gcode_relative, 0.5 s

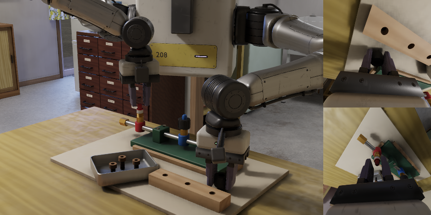R 348 -59 121, 0 0 -100, -45 89 0, 22. L 567 178 33, 0 0 -100, -16 -99 0, 27. Base. Camera 1335 248 417, -93 -23 -29, -24 97 0

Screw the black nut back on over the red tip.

T1 G91 G1 X22.0 Y-72.4 Z27.4 A0.0 B0.0 C0.0 S26.4
T2 G91 G1 X-35.6 Y-37.4 Z84.4 A-0.2 B-0.3 C14.8 S0.2
